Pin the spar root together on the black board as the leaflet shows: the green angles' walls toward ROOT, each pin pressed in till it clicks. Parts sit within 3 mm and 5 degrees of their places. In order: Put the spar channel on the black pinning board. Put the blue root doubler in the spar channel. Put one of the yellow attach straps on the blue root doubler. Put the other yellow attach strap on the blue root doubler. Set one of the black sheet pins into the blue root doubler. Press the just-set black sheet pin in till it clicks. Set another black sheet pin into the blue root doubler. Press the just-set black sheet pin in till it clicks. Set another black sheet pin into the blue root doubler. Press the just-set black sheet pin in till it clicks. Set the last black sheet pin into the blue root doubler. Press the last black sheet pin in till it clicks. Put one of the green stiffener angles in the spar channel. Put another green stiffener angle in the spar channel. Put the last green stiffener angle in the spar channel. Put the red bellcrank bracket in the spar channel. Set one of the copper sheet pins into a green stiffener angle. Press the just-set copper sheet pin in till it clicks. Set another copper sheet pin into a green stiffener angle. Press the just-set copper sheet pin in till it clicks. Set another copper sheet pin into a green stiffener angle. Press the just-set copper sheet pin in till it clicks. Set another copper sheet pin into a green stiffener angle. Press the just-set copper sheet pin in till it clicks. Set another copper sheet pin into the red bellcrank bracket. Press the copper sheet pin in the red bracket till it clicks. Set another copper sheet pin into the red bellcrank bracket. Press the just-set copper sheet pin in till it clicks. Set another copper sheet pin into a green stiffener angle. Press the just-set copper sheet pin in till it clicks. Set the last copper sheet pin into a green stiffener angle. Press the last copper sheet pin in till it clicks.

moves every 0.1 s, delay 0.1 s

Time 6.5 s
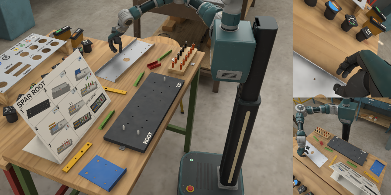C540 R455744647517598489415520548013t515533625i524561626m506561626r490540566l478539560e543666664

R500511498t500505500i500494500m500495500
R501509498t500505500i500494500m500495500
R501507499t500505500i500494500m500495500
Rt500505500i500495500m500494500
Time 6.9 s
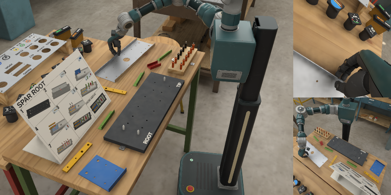C540 R454748646517598488415521548003t515538625i524556626m506556626r490540566l478539560e543668664

Rt500504499i500497499m500498499
R502500498t502521490i497489494m499490494r500500498l501500498
Rt505538478i495481490m499483489r500500497
Rt507545469i494476486m498478485l501500497
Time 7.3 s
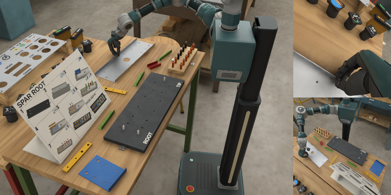C540 R454749646517598488415521548000t515541624i523553625m505553625r490540565l479539558e543668664

Rt507543470i494476487m499479486r500500497l501500497
R501497500r500500497
R501495499r500500497l500500498
R502488492500496500500r500500497l500500498
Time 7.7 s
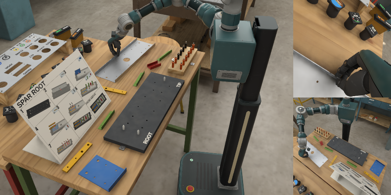C540 R455749647517598488415520548000t515542623i524553625m506553624r490540561l479539555e543668664

R505481483500490500500e504490501
R509480475500484500500r500501497l500501498
R511481469500481499500
R512484465500479499500
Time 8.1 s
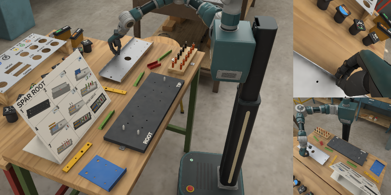C540 R457742639518598492408520533000t515542623i524552625m506553624r490540559l479540553e545664665

R513485464500478499500i494478488r500501498l500501498
R514487464499478499500
R514487464499478499500e500495499
R515487464500478499500r499502499l500501499e499493498
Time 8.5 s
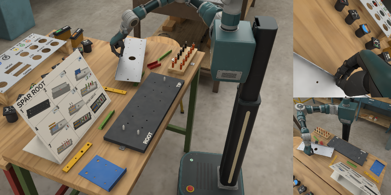C540 R463737624520598498402520501000t515542623i524552625m506553625r490541556l478541551e546662666

R516486464500479499500e497495497
R516486464500479499500e496497497
R516487464500478499500e495496496
R517487464500478499500e494495495
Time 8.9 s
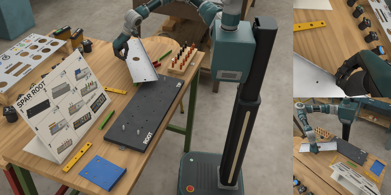C540 R469731609519598505407519470000t515542623i524552625m506553624r490543556l478542550e545660664

R518486464500479499500
R518486464500479499500
R519488465500478499500
R519487466500478499500
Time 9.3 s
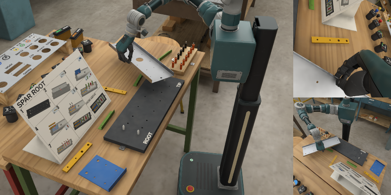C540 R476726594516598511422519441000t515542623i524552625m506553624r490543556l478542550e542658662

R519487466500479499500
R519487466500479499500e488494489
R520487467501478499500e487493488
R520486468501478499500e487495488
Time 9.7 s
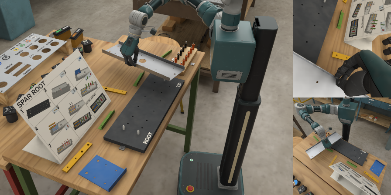C540 R484721580512598516445520419000t515542623i524552625m506553624r490543556l478542550e537656658

R520487469500479499500e486496486
R520487470500479499500
R520487471501478500500
R519488471501478500500
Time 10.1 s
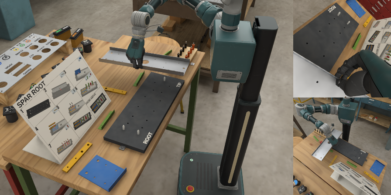C540 R493716567506598519474520405000t515542623i524552625m506553624r490543556l478542550e531655652

R519488472500479500500
R519488473500479500500
R519489474501478500500e485497480
R518491474501478500500e484497478
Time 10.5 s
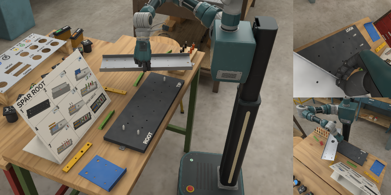C540 R500712556499598520506520402000t515542623i524552625m506553624r490543556l478542550e525654644

R517492475501478500500e484499477
R517494476501478500500e484503477
R517498477501478500500e485503477
R515506479500479500500e485507476
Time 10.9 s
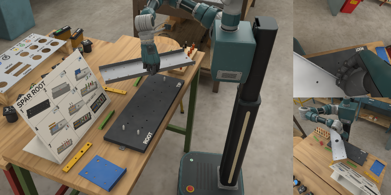C540 R507709545492598519538520410000t515542623i524552625m506553624r490543556l478542550e518655634

R514514480500480500500e485511476
R513521482501480500500e486513478
R511525483501481500500
R510527483501481501500
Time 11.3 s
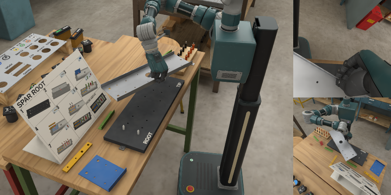C540 R513717537487598515564520426000t515542623i524552625m506553624r490543556l478542550e511661624

R510527483501481501500
R509527484500482501500
R507527485500482501500e492517478
R506523487500484501500e494512479
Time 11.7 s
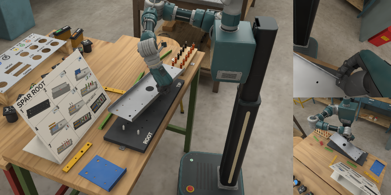C540 R516729530483598511582520447000t515542623i524552625m506553625r490543556l478542550e507669614

R504517489501487501500
R503509494501492501500
R502503498
hold
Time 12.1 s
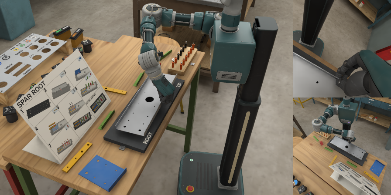C540 R517736527481598509590520461000t515542623i524552625m506553624r490543556l478542550e506672608

hold
R501499499500500501500
hold
R501499500
R501500502501502504500
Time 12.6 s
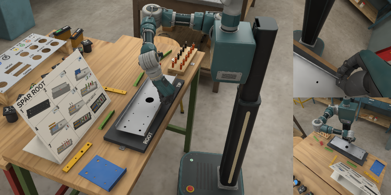C540 R517736527481598508590520461000t515542623i524552625m506553624r490543556l478542550e506673609

R501502503501503505500
R501501502501502505500
R500501501501501504500
R501503500
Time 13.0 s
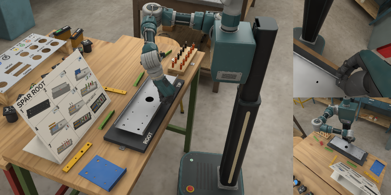C540 R517737528476597510587526459000t515542623i524552625m506553624r490543556l478542550e506671609

R501505499
R501507499t508543470m498478486
R501508499
R501508499
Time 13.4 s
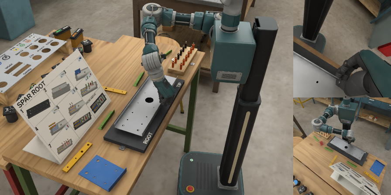C540 R517740528476597510587526458000t515542623i524552625m506553624r490543556l478542550e506673609

R501506499501500501500
R501505499
R501505499
R501505500
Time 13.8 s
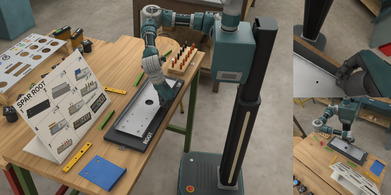C540 R516744528476596510587526459000t515542623i524552625m506553624r490543556l478542550e506675609

R501503500
hold
R501500499
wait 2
R501501499500500500500t505531483i496486493m499485491
